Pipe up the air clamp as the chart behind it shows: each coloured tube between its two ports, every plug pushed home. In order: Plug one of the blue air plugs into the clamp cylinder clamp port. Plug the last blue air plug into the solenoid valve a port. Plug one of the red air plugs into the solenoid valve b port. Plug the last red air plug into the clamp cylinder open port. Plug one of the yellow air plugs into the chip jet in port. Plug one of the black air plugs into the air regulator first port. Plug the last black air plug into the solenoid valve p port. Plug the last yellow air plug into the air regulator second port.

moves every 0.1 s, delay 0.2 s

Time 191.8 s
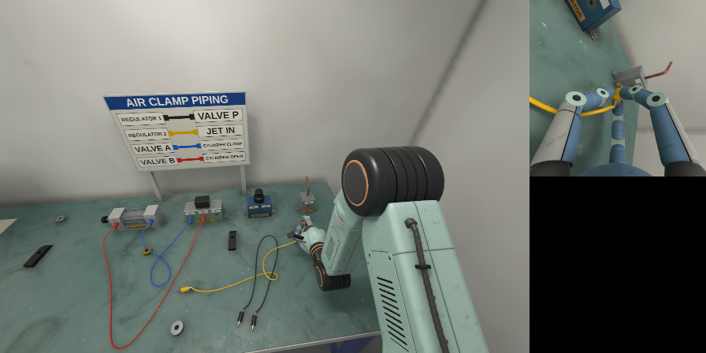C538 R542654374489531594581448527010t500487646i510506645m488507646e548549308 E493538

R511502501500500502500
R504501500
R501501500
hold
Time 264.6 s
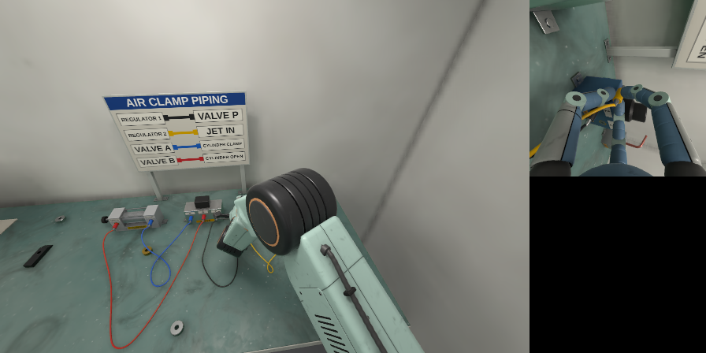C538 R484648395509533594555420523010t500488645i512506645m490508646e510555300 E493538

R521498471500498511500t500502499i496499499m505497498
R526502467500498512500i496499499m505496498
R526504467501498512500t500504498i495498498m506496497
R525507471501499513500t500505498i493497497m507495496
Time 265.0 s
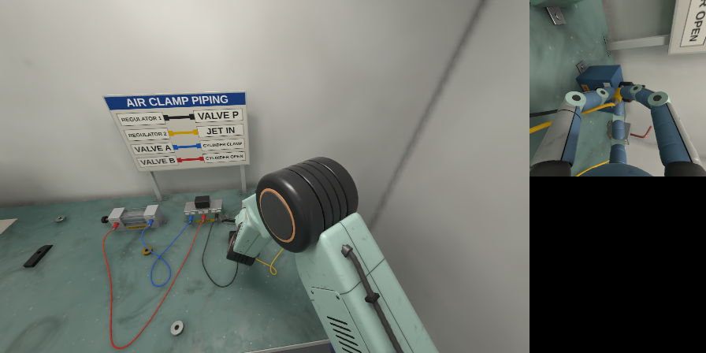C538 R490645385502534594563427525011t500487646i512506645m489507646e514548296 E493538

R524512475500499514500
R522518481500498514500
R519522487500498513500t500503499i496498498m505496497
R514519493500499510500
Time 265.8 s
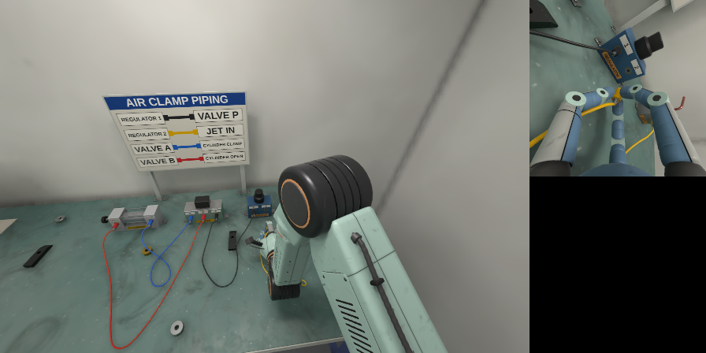C538 R506656369487531594583452527010t500486646i512505646m489507646e521550302 E493538

hold
hold
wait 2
R499500510501500500500
R498500520501499500500
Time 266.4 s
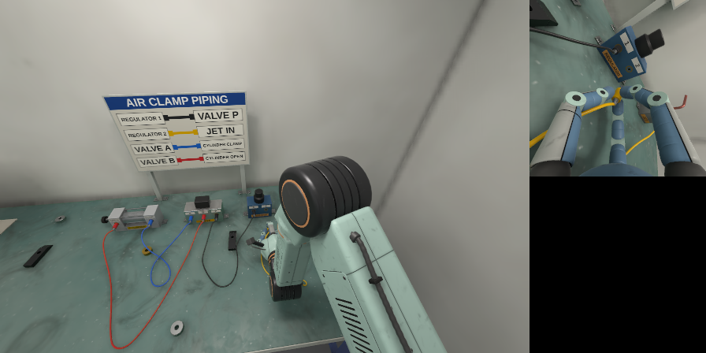C538 R506657369486531594584453528010t500486646i512505646m489507646e522551303 E493538

R497500525
R496500525500499500500
R497500523500499499500
R498500520501499499500
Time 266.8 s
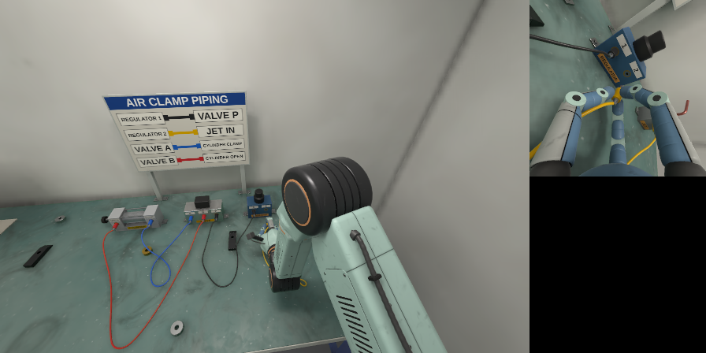C538 R505657376486530594584453528010t500486646i512505646m489507646e523553305 E493538

R499500514501499500500
R499500507
R500500504
R501501503
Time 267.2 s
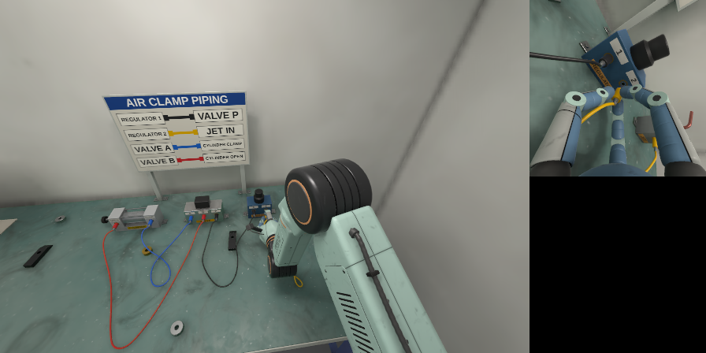C538 R504657385485529594583452528010t500486646i512505646m489507646e524555307 E493538

R501501503
R500500503
R500500502
R500500502
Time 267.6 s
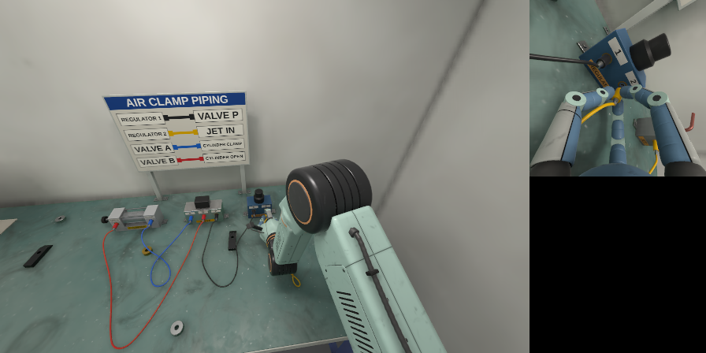C538 R505657386485529594583452528010t500486646i512505646m489507646e525555307 E493538

R499500502
R499500502
hold
R500500501
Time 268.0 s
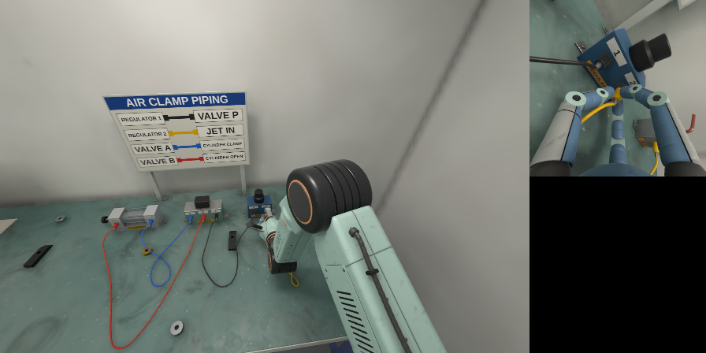C538 R504657387485529594583452528010t500486646i512505646m489507646e525555307 E493538

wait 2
Rt500507497i491496496m509494495
R500500501t500512494i486493492m515491491
R500500502t500513494i485492491m516490490
Rm516490490
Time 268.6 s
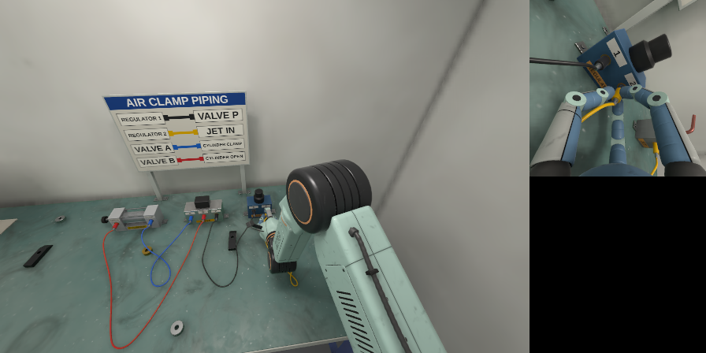C538 R504657387485529594583452528010t500487646i511505645m489507646e525555308 E493538

R500500503t500513493i484492490m517490489
R499500505t500514492i482491488m519488487
R499500506t500516491i480490487m521487485
R499500506t500517490i479489486m522486484
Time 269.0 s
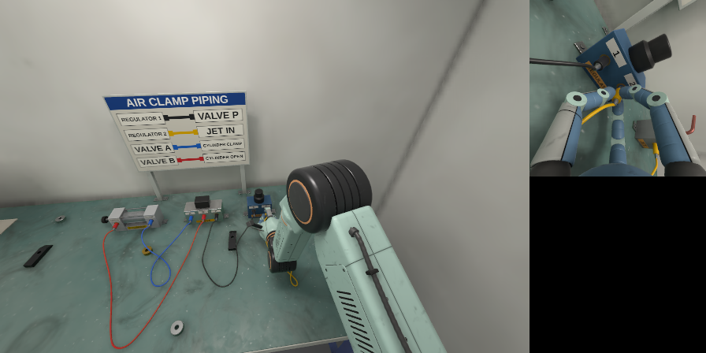C538 R504657388485529594583452529008t500488646i511505645m490507646e525555308 E493538

R499501506
R499501506
R499501507
R499501508
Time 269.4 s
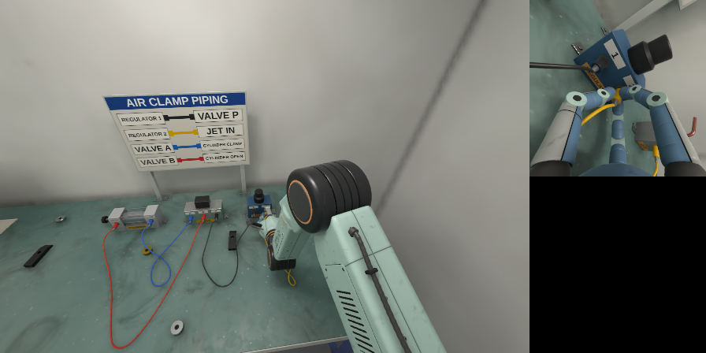C538 R504657390485529594583452528008t500488645i510505645m490506645e525556308 E493538

hold
R499500507
hold
R499501507
hold
R499501505t500509496i489495494m512493493
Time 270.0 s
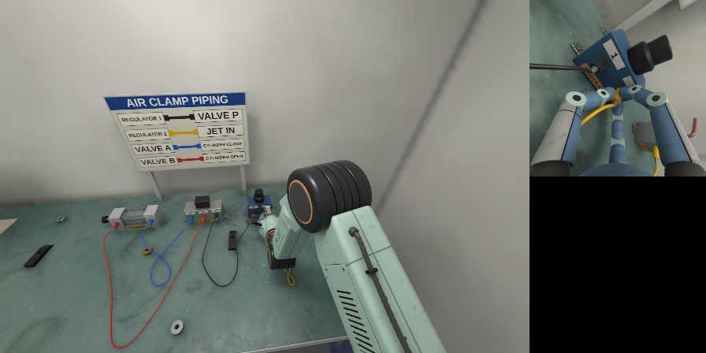C538 R504657390485530594583452529008t500488645i510504644m490506645e525556309 E493538

R500501500t500500499i499500500m500499500
R500501498t500498500i502501500m498501500
R500501498t500496500i503502500m497502500
R500501497t500494500i505503500m494503500
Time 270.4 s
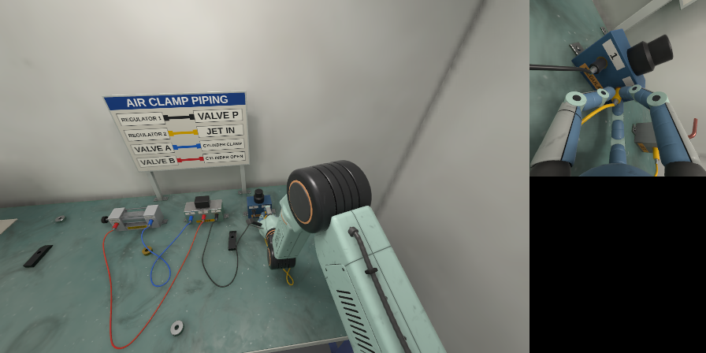C538 R504657390485529594583452528009t500487646i511505645m489507646e525556308 E493538

R500500494501501500500t500494501i506505501
R501500493501502501500
R501501493501502501500i502503501
R501501493502502500500t500505501i497499501m503498501
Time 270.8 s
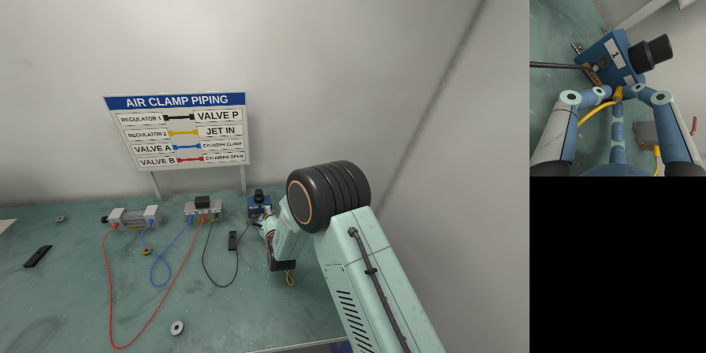C538 R504657389485529595583452528021t500481646i516508645m484509646e525556308 E493538

R501500492502502500500t500505500
R500500494t500506500i496498500m504498500
R500500498t500506500i495497500m505497500
R500500500501500500500t500506500m505497500
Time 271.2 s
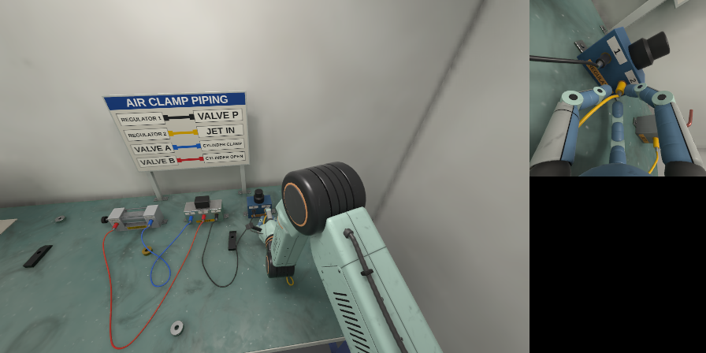C538 R505658385488526596584452524020t500483647i516510647m484509647e523557308 E493538

Rt500506500i496497500m505497500
R500500501t500507500i495497500m505497500
R500500502t500507499i495497500m505497500
R500499503t500508499i495497500m505497500
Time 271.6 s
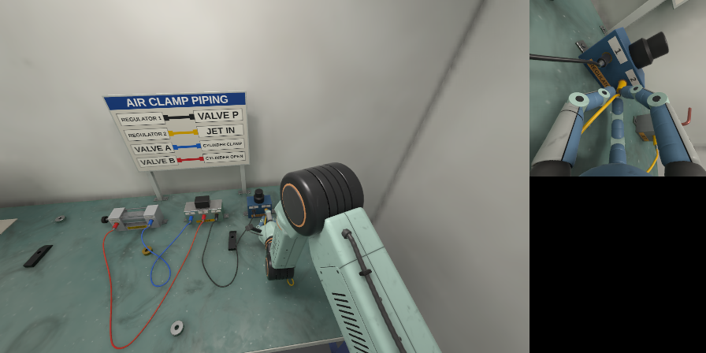C538 R505658385488526596584452524009t500488648i512507647m490506647e523557308 E493538

R500499504t500506498i496498498m505498498
R500500507t500511494i489494493m512494493
R500500509t500516491i483490489m518490488
R499500511t500517491i481489488m520489487
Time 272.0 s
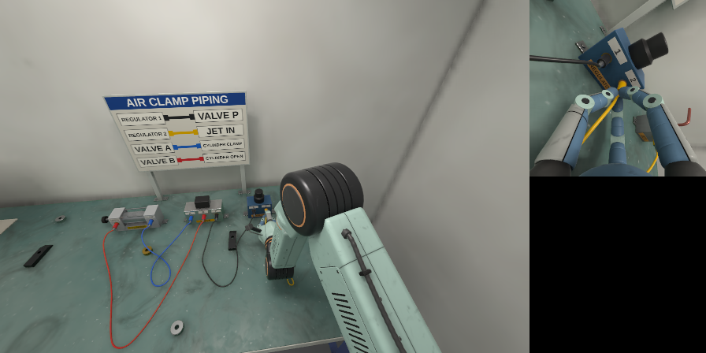C538 R504657385488526596584452523002t500492648i509505648m492504648e522557308 E493538

R499500513
R499500516
R499500519
R499500520m519495489
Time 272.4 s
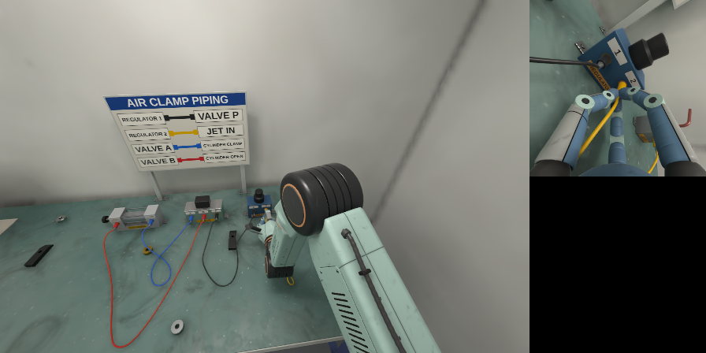C537 R504658387488526596584451524000t500494647i508505646m492501647e522558309 E493538

R500501519t500516491i485490491
R501503515t500512493i490492495m517497491
R502503511t500500497i501498500m506503496
R503503508t500487499i513505504m493510500
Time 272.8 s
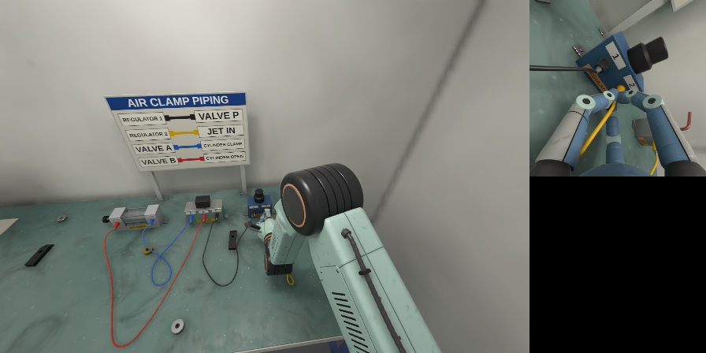C537 R504657389488525596584451524000t500495647i502503642m491494645e523558309 E493538

R503503504t500485500i517509505m488514501
R502502500t500483501i519511507m488516502
R501500497t500491501i520513508m494513502
R501499497t500497500i519514507m499507501
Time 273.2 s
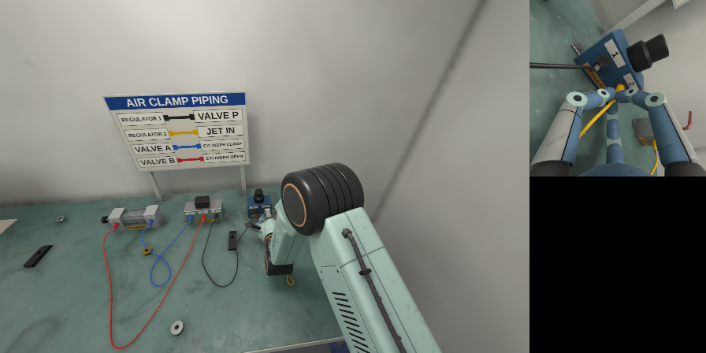C538 R504657388488526596584451524008t500485646i506502640m485500645e523558308 E493538

Rt500501500i509506503
Ri498499500m501500500
Ri494497499
Ri495497499
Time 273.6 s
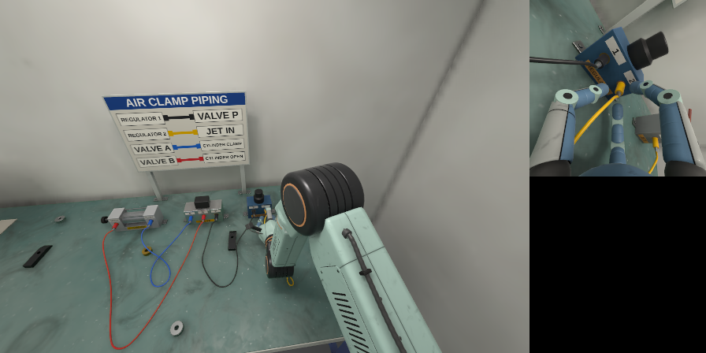C538 R505657386488525596584452523035t500477647i525515648m480512647e523557308 E493538

R500497496t500487500i508505499m489506500
R501490489t500485500i512507499m487508500
R503482482t500487500
R504474476i506503500
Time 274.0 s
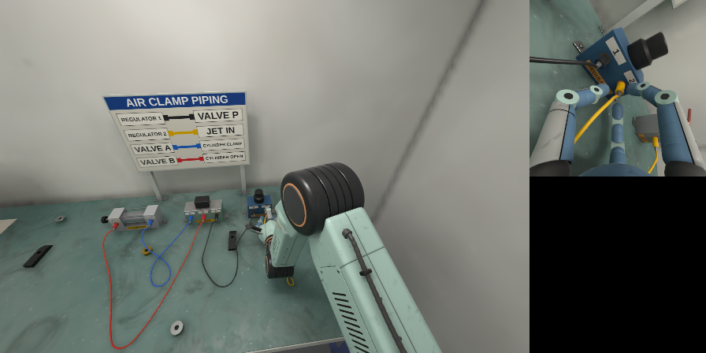C538 R505657385488525596584452523034t500475647i522513647m479512647e523557307 E493538

R504469472
R504466470
R504466470
R504469473
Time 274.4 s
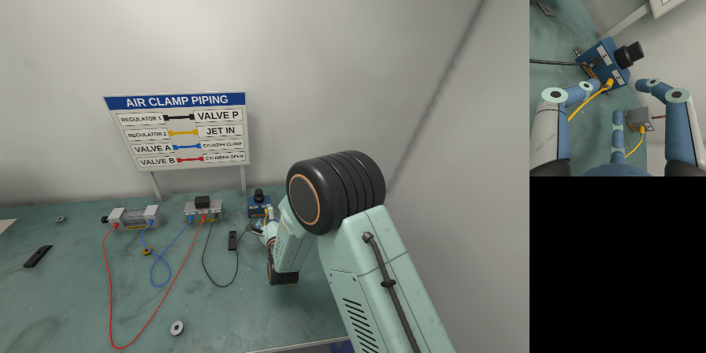C538 R506646376488526596584452523059t500462647i532519646m468519647e524546300 E493538

R503474478
R502481484
R501489491
hold
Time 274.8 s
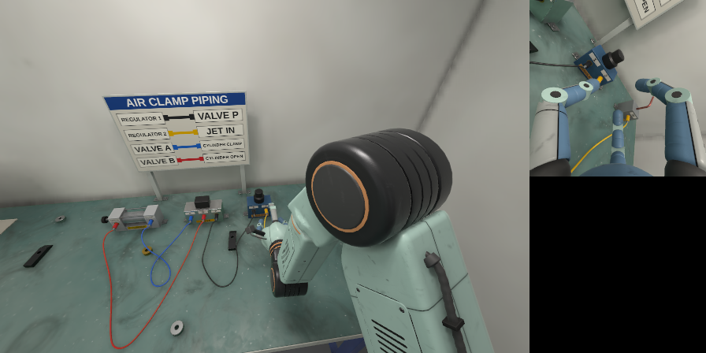C538 R508633364488526596584452524060t500462647i532519647m467519647e528533287 E493538

hold
hold
hold
hold
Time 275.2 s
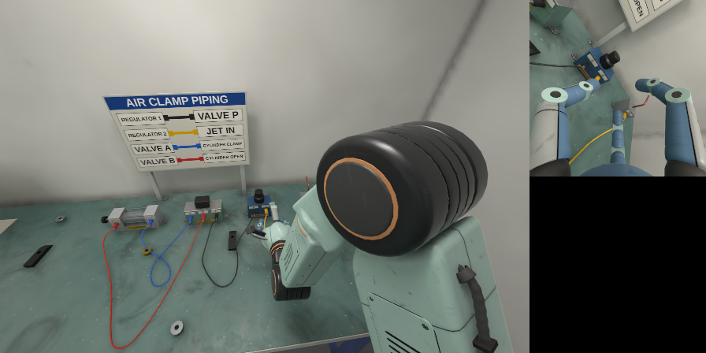C538 R508630361488525596584452523060t500462647i532519647m467519647e529530284 E493538

hold
hold
hold
hold
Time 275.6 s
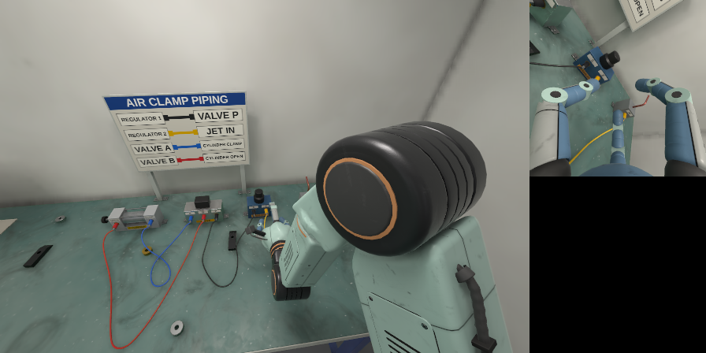C538 R508630361488525596584452523060t500462647i532519647m467519647e529530284 E493538

hold
hold
hold
hold
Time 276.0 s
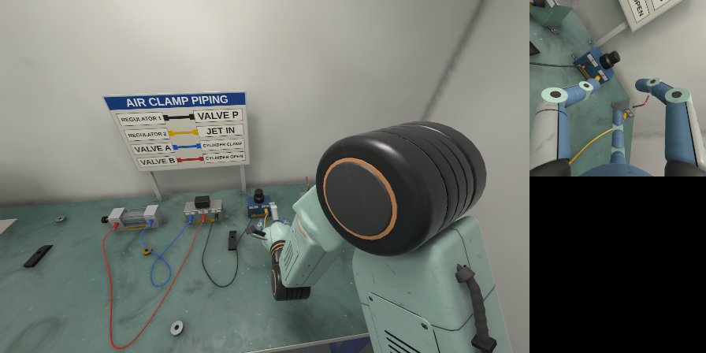C538 R508630361488525596584452523060t500462647i532519647m467519647e529530284 E493538

done
